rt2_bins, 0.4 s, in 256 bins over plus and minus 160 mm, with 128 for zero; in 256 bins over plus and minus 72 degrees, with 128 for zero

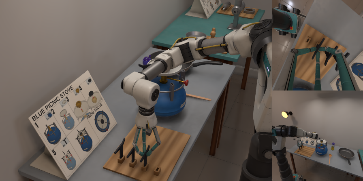R 430 -75 101, 0 0 -100, 96 -27 0, 7, tips 0 -11 200, 8 5 200, -8 6 200. Base. Camera 309 1016 1089, 12 -84 -53, -99 -15 1

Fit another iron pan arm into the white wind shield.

0 128 128 128 128 128 128 230 128 147 119 108 117 117 148 116 117 128 128 128
